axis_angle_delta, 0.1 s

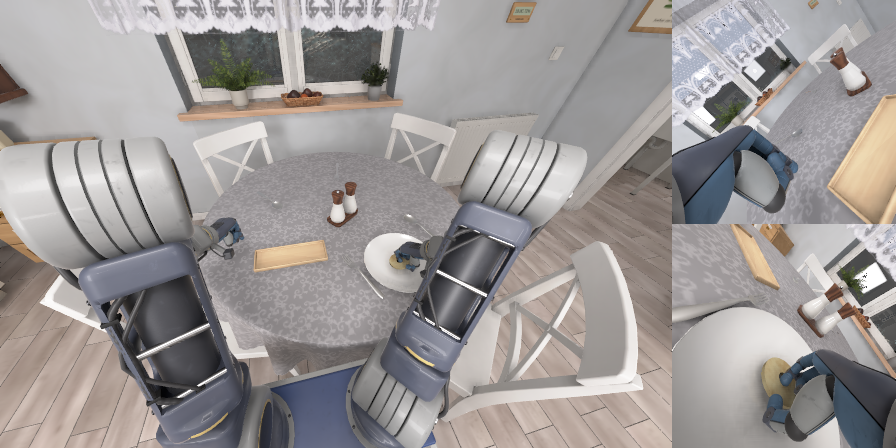R 533 -338 15, 3 2 -100, 90 42 3, 9, tips 15 24 90, 15 53 92, 5 38 54, -8 36 48. L 660 166 131, 28 -23 -93, -90 27 -34, 0, tips 18 -37 67, 15 -39 104, 5 -37 63, -8 -34 55. Camera 142 -18 631, 71 -16 -69, -22 -98 0

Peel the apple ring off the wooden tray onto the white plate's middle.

right position: 0.0 -0.1 -0.7; rotation: -0.24 -0.74 -0.63 0.6; gripper: 0.0; thumb: -0.1 0.3 -0.1; index: 0.1 -0.4 -0.2; middle: 0.0 0.0 0.0; ring: 0.0 0.0 0.0
left position: 0.0 0.0 0.0; thumb: 0.1 0.0 0.0; index: -0.1 -0.1 0.1; middle: 0.0 0.0 0.0; ring: 0.0 0.0 0.0
